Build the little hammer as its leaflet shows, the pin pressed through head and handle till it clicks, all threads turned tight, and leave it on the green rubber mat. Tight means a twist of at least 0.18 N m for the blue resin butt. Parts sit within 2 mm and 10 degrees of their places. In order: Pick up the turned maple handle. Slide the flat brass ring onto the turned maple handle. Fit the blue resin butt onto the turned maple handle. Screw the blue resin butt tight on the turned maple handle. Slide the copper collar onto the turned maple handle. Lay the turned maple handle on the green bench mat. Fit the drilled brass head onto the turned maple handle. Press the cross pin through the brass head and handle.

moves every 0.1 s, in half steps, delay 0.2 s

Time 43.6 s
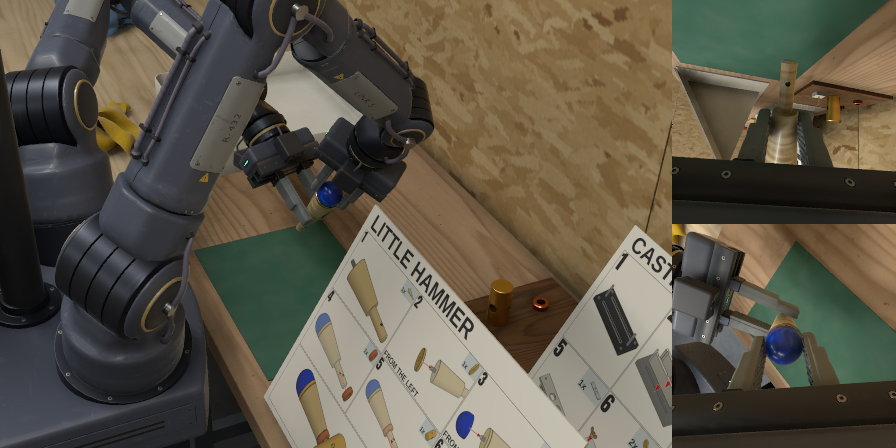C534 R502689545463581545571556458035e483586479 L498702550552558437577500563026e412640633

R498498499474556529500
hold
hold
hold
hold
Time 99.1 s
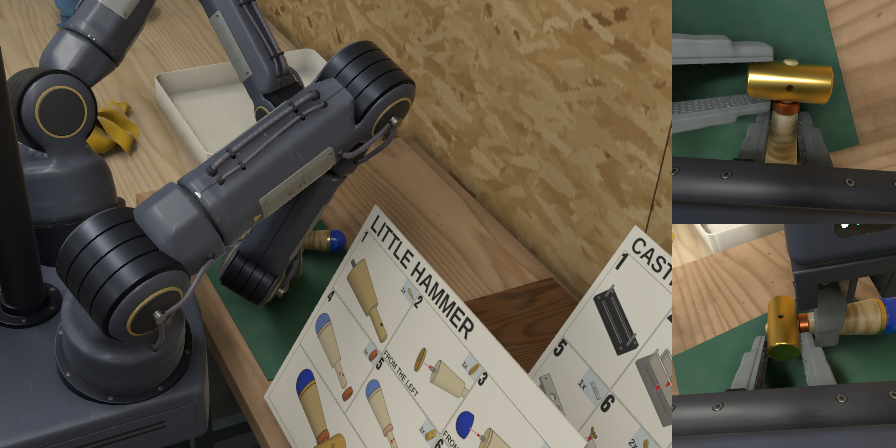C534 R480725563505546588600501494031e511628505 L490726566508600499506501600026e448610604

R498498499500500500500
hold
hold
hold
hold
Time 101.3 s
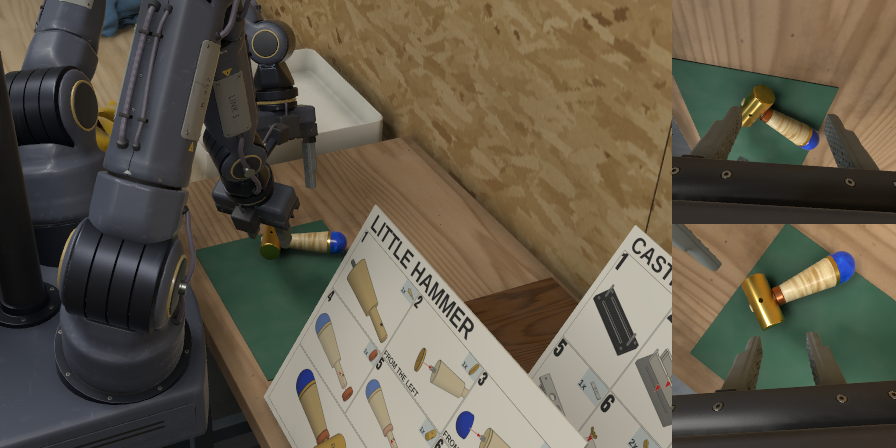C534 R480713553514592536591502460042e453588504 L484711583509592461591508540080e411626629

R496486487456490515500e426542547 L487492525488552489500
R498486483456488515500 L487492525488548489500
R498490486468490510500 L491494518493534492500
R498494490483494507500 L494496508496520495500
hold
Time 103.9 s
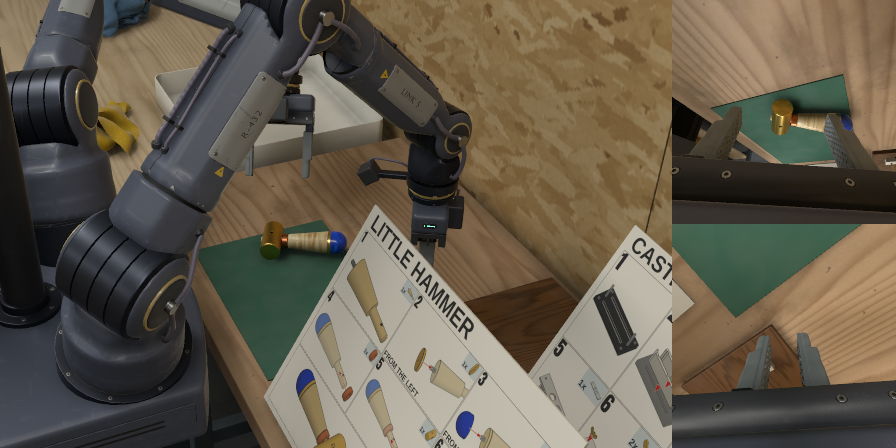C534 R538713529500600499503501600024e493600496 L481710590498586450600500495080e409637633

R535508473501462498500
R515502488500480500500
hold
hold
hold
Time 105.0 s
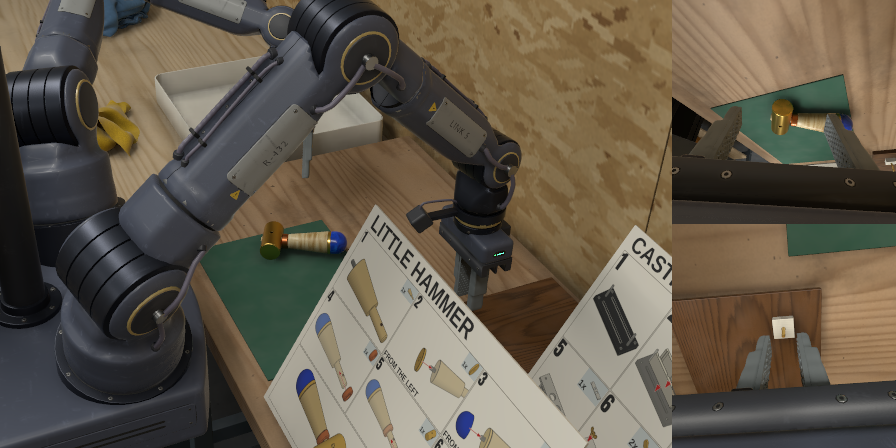C534 R551717520500600500459500591024e504604488 L481710590498586450600500495080e409637633

R499520497
R499514497
R499506497501500498500
R499502497
hold
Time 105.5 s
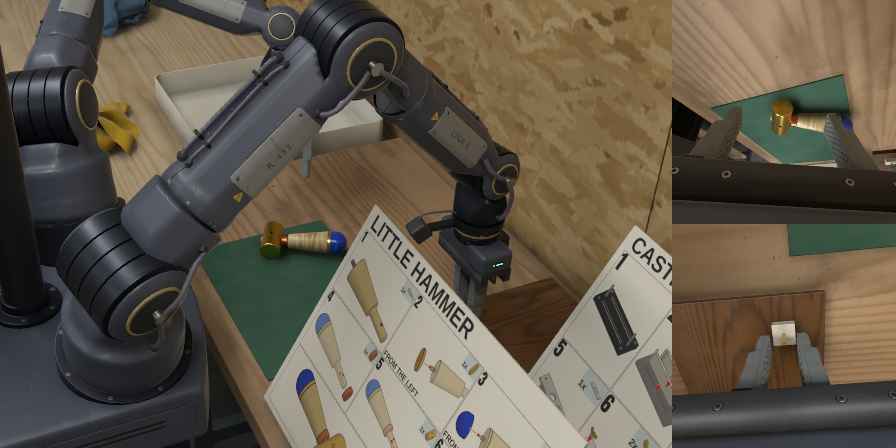C534 R551721520500600500459500591024e505607489 L481710590498586450600500495080e409637633

hold
R499498497500500500476
hold
hold
hold
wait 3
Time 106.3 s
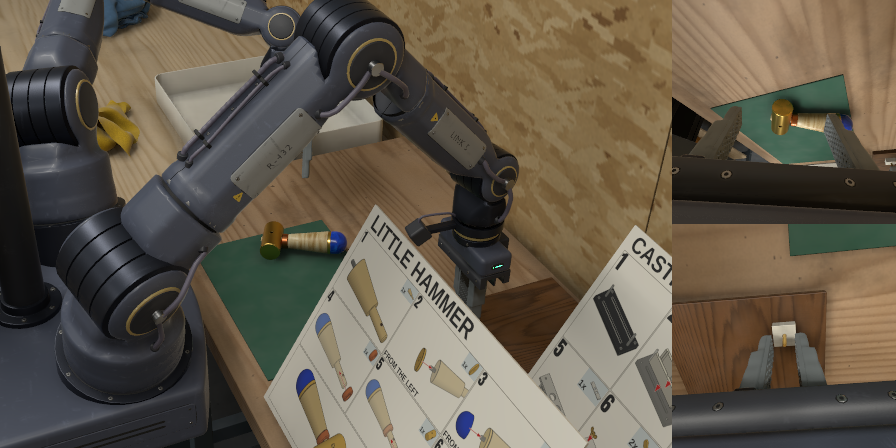C534 R551721520500600500459500591006e505606489 L481710590498586450600500495080e409637633

hold
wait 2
R498494499
R496486498
R493474501500502500500
R486468506
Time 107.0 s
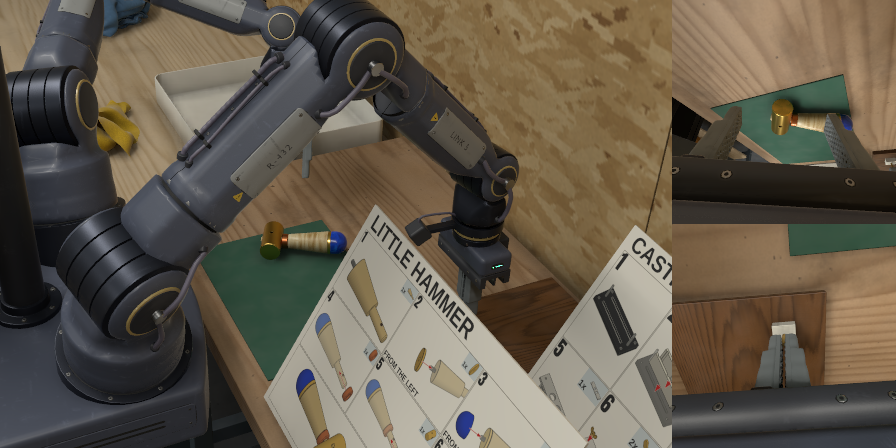C534 R551720520500600500459500591003e505606488 L481710590498586450600500495080e409637633

R463472519500506500500
R440480532500512500500
R420486544500516500500
R413488549501516498500
R407490553501518498500
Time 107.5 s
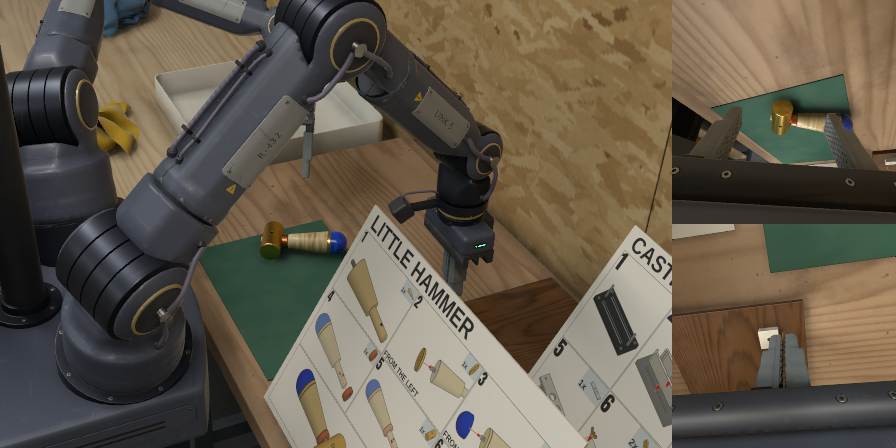C534 R541714526500600500465500594003e497600491 L481710590498586450600500495080e409637633

R406492555500518500500
R405494552500518500500
R405492552500518500500
R405492552502518501500
R406492555502518501500
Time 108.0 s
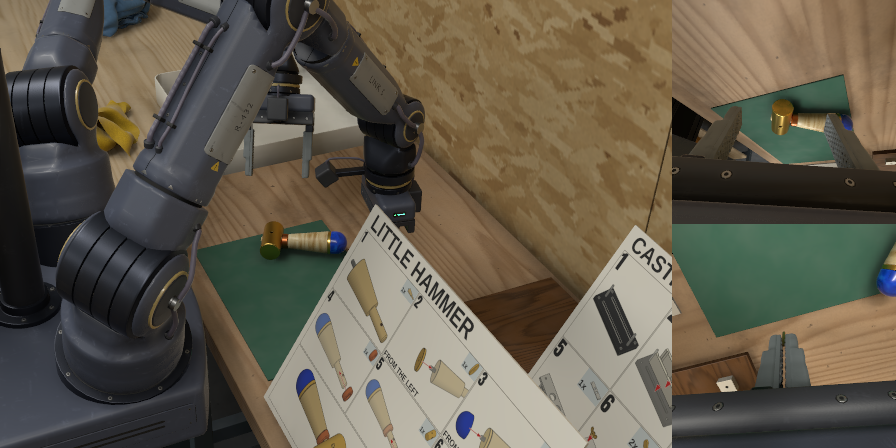C534 R517712540501600500481501598003e481595501 L481710590498586450600500495080e409637633

R407492553500518500500
R405492552500518500500
R408492551501518498500
R418492545501516498500
R439494534500512500500
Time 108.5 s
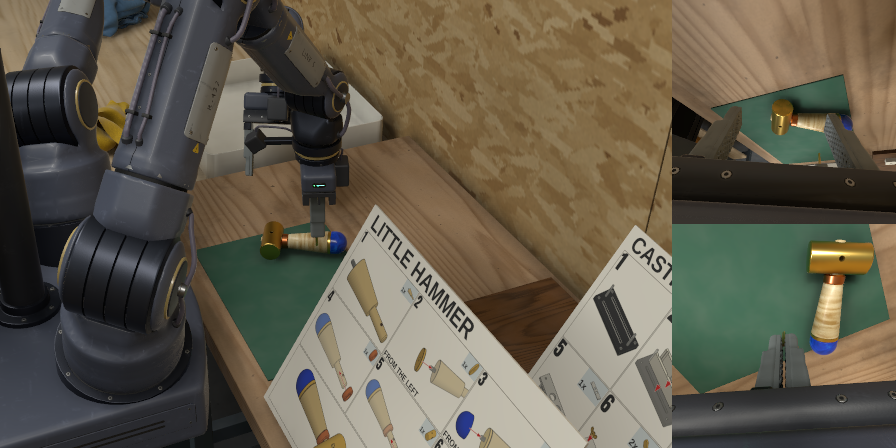C534 R493710555502600499497501600003e464594510 L481710590498586450600500495080e409637633

R460496520502508501500
R479498509502504501500
hold
R498498499
hold
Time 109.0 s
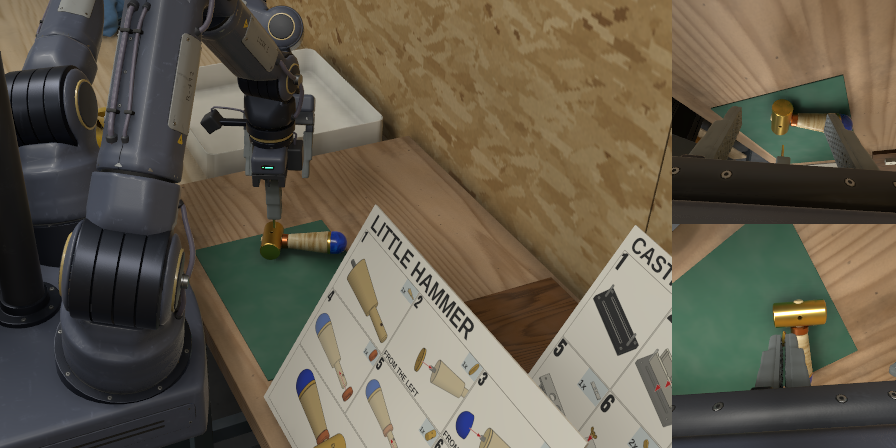C534 R481709562502600500506500600003e457595512 L481710590498586450600500495080e409637633

hold
hold
R498502504
R495506509
R494512515
R495516518501500503500
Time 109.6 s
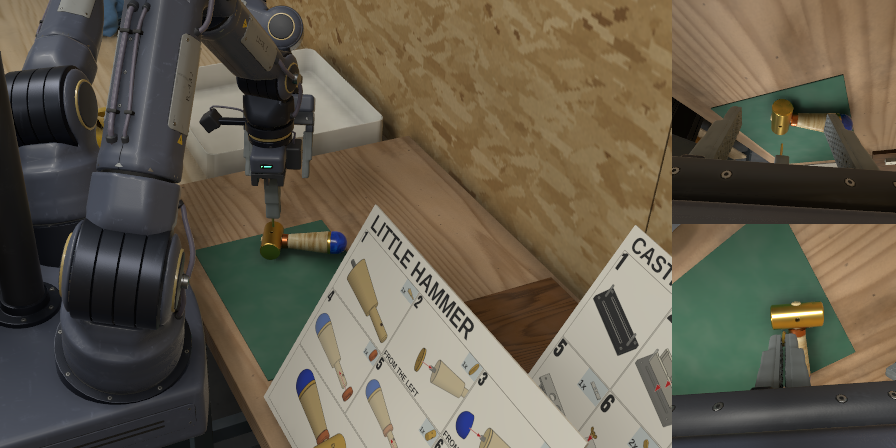C534 R481710564502600500505500600003e457596513 L481710590498586450600500495080e409637633

R497518514
R499518506
R497516501
R498514499
R499508497
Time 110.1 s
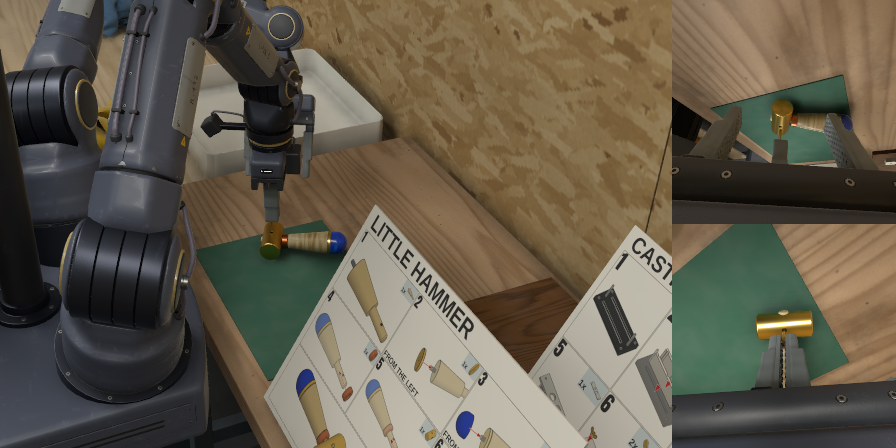C534 R480715567501600500505500600003e458599517 L481710590498586450600500495080e409637633

R499504497
R499502497
hold
hold
hold
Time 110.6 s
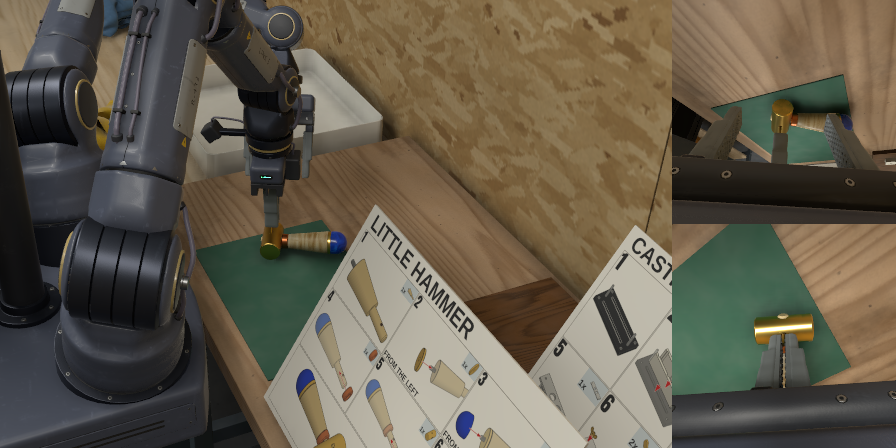C534 R480716567501600500505500600003e458600518 L481710590498586450600500495080e409637633

R499500497
R499502497
R499506497
R499510497
R499512497
R499510497
R499508497
R499504497
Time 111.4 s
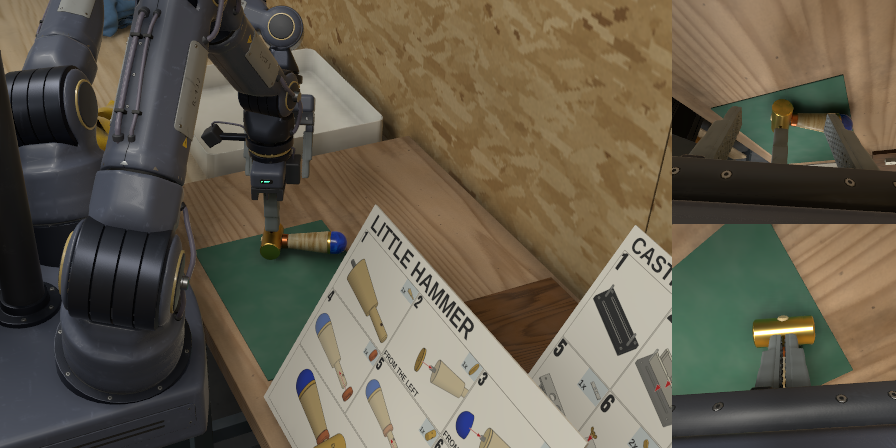C534 R480719567501600500505500600003e459602520 L481710590498586450600500495080e409637633

hold
hold
R499500497500500500510
hold
hold
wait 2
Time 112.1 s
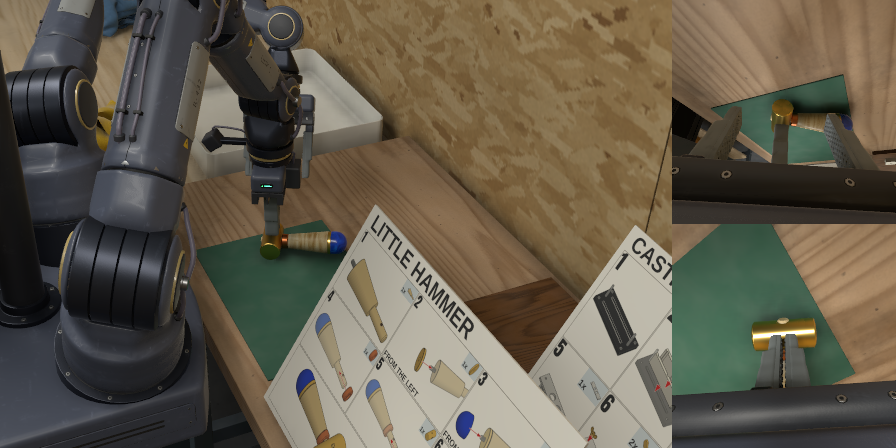C534 R480720567501600500505500600003e459602520 L481710590498586450600500495080e409637633

hold
R499496497
R499490497
R499486497
R499486497
R499490497
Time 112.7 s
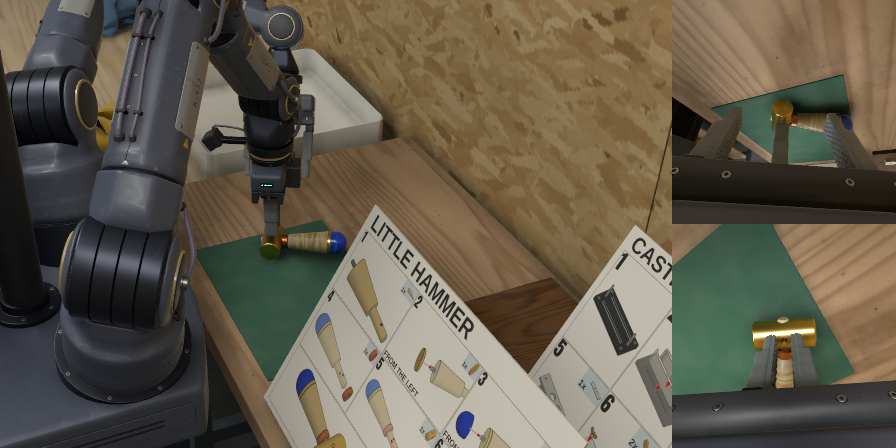C534 R480719567501600500505500600013e459602520 L481710590498586450600500495080e409637633

hold
hold
R499498497500500500487
hold
hold
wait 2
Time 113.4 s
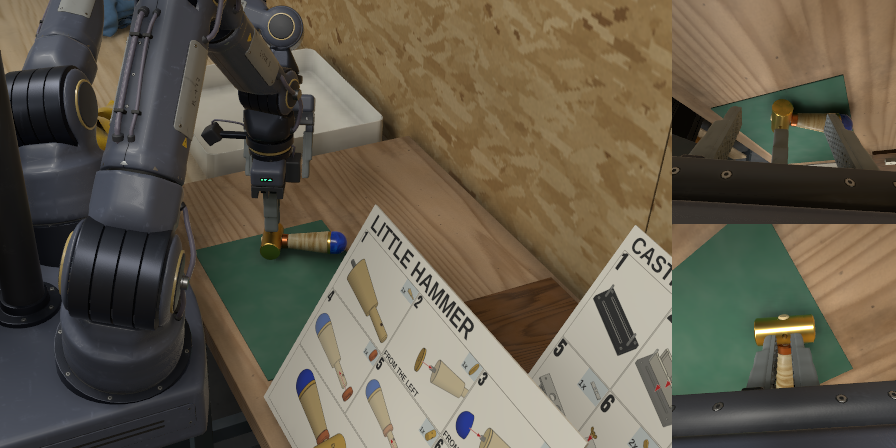C534 R480717567501600500505500600013e459601519 L481710590498586450600500495080e409637633

hold
hold
R498502499
R498504499
R499508497
R499508497
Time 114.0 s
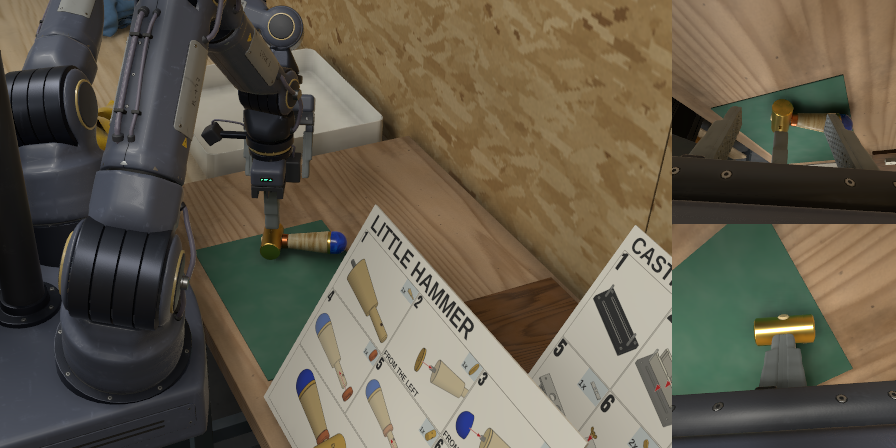C534 R480718567501600500505500600000e459601519 L481710590498586450600500495080e409637633

R499508497
R499506497
hold
hold
R499506497 L499498497
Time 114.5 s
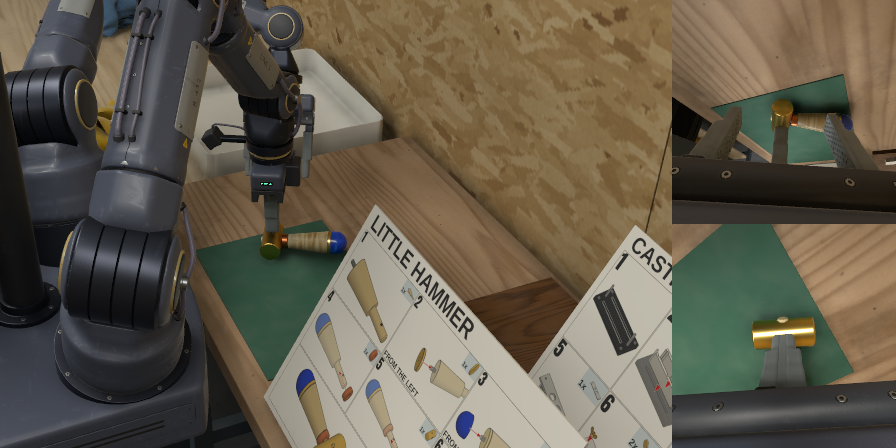C534 R480719567501600500505500600000e459602520 L481710590498586450600500495080e409637633

R499508497
R499512497
R500516496
R500516496
R499516497
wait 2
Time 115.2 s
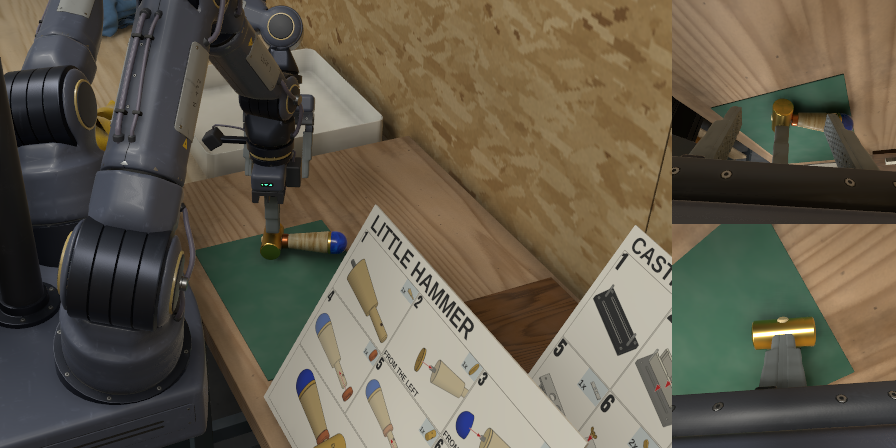C534 R480720567501600500505500600000e459602520 L481710590498586450600500495080e409637633

R499506497
R500490496501500498540
R502460488501500498540
R506428480500500500540e487458460
R511410470500500500540
R514406464500500500540
R512424468500500500540
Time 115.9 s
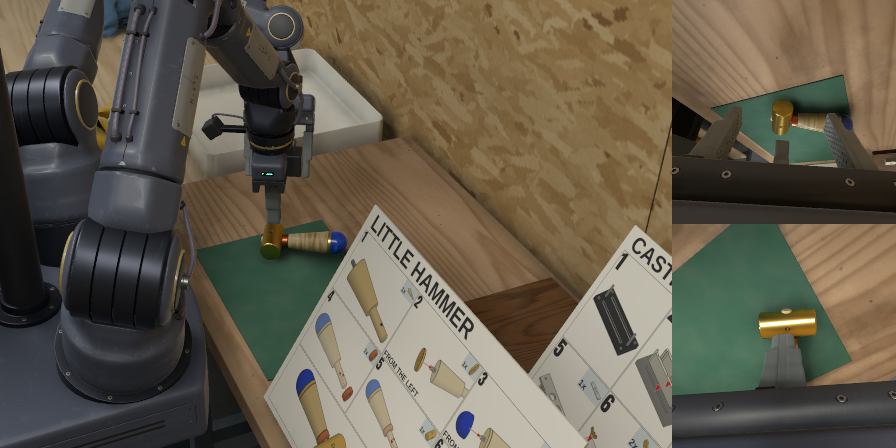C534 R481710565501600500506500600002e457594512 L481710590498586450600500495080e409637633

R510450476500500500540
R505476487498500499540
R501490494500500500528
hold
hold
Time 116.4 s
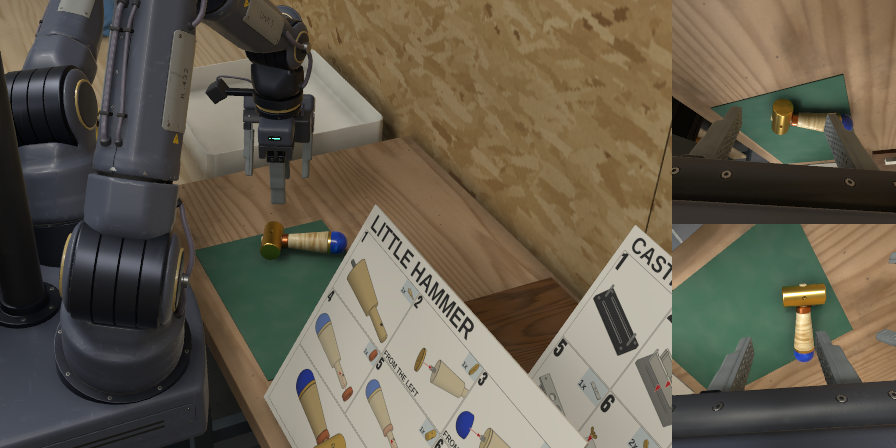C534 R484696559501600500505500600074e457588503 L481710590498586450600500495080e409637633

hold
hold
hold
hold
hold
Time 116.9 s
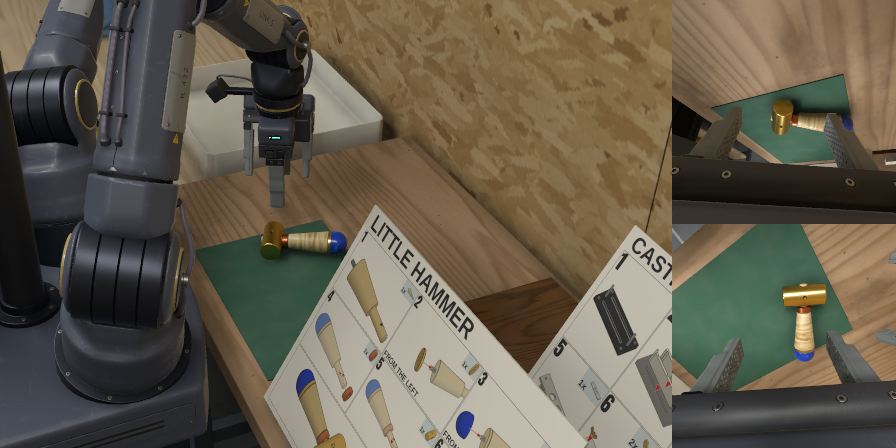C534 R484695559501600500505500600080e457588503 L481710590498586450600500495080e409637633

hold
hold
hold
hold
hold
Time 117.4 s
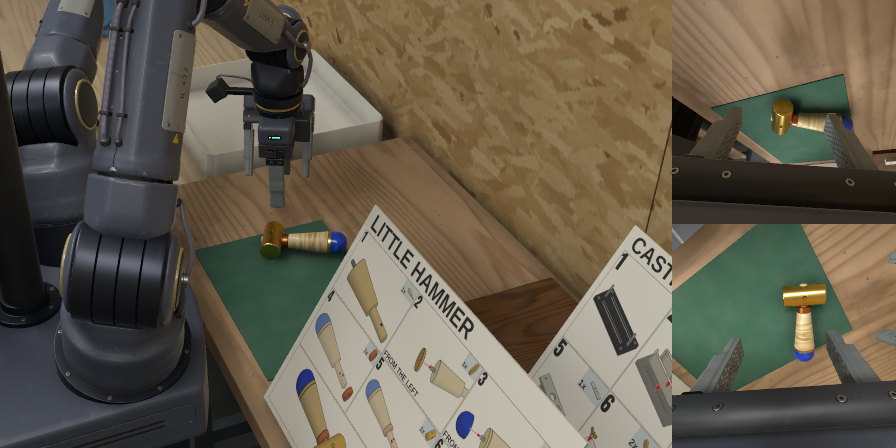C534 R484696559501600500505500600080e457588503 L481710590498586450600500495080e409637633

done
